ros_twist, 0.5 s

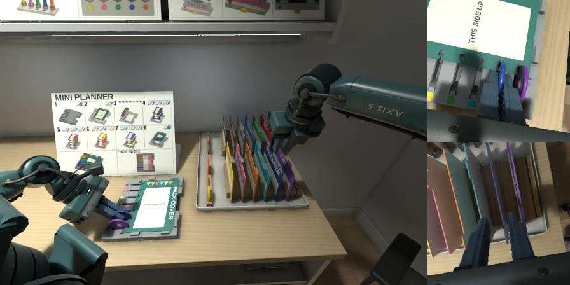R 556 65 186, 30 16 -94, 50 -87 1, 23. L 247 406 41, 30 -51 -81, -86 -51 -1, 4. Base. Head 28 35. Camera 107 41 489, 72 38 -57, 47 -88 0

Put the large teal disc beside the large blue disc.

right_twist: {linear: {x: 0.000, y: 0.000, z: 0.000}, angular: {x: 0.00, y: 0.00, z: 0.00}}
right_gripper: {position: 0.023}
left_twist: {linear: {x: 0.000, y: 0.000, z: 0.009}, angular: {x: 0.00, y: 0.00, z: 0.00}}
left_gripper: {position: 0.015}
cmd_vel: {linear: {x: 0.000, y: 0.000}, angular: {z: 0.000}}
head: {pan: 0.00, tilt: 0.00}
